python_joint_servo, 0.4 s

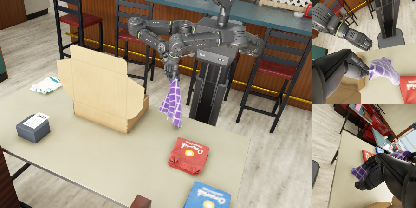R joints 84 76 -93 144 74 -49 12, 351 -158 231, 0 0 -100, 53 85 0, 45, tips 13 11 105, 17 68 106, 4 68 105, -10 69 102, -23 70 91. L joints 117 -11 -116 57 145 -80 -90, 488 -118 338, 31 21 -93, 77 52 37, 0, tips 11 -31 105, 17 -41 105, 2 -42 106, -10 -38 102, -23 -40 92. Torso joints 788. Base. Camera 1671 240 1031, -77 -28 -58, -40 91 9
right.servo_j([1.466, 1.335, -1.631, 2.506, 1.293, -0.859, 0.216])
right.gripper.move(0.045)
right.move_thumb(0.013, 0.011, 0.105)
right.move_index(0.017, 0.068, 0.106)
right.move_middle(0.004, 0.068, 0.105)
right.move_ring(-0.010, 0.069, 0.102)
right.move_little(-0.023, 0.070, 0.091)
left.servo_j([2.033, -0.200, -2.033, 0.989, 2.526, -1.400, -1.571])
left.gripper.move(0.000)
left.move_thumb(0.011, -0.031, 0.105)
left.move_index(0.017, -0.041, 0.105)
left.move_middle(0.002, -0.042, 0.106)
left.move_ring(-0.010, -0.038, 0.102)
left.move_little(-0.023, -0.040, 0.092)
torso.move(0.788)
base.move(0.000, 0.000, 0.000)

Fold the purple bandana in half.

right.servo_j([1.466, 1.333, -1.631, 2.506, 1.292, -0.860, 0.218])
right.move_thumb(0.013, 0.010, 0.105)
right.move_index(0.018, 0.068, 0.106)
right.move_middle(0.003, 0.068, 0.105)
left.servo_j([2.024, -0.121, -2.005, 1.090, 2.485, -1.384, -1.561])
left.move_thumb(0.015, -0.055, 0.094)
left.move_index(0.016, -0.027, 0.099)
left.move_middle(0.004, -0.034, 0.102)
